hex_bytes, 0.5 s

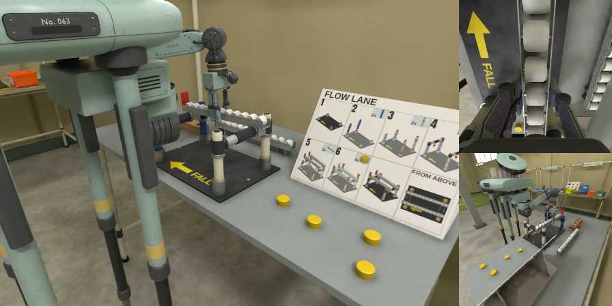R -37 315 998, 5 100 -5, 72 0 70, 33. Base. Camera 485, -1 42 91, 100 2 0

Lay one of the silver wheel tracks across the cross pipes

8037FF8138008008008C6800800800
